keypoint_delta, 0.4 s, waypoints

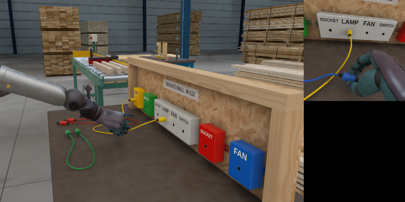R -130 364 1012, 12 85 51, 99 -13 -1, 13, tips 16 30 124, 24 58 125, 7 59 125, -10 42 56, -22 41 51. Base. Camera 412, 0 23 97, 100 0 0

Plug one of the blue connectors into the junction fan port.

R520495476474498499446501512t500518494i498493497m499490495r499501499l501499501 B500500500
